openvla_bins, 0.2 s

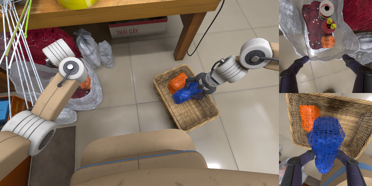R 241 -5 655, -22 30 93, 54 83 -14, 27, tips 0 -25 146, 0 19 147. L -284 -80 649, -16 18 97, 0 -98 18, 88, tips 0 52 146, 0 -52 147. Camera 845, 0 -36 -93

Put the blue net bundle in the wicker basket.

150 147 150 129 139 107 48 128 128 128 128 128 128 115 125 141 130 123 130 178 128 128 128 128 128 128
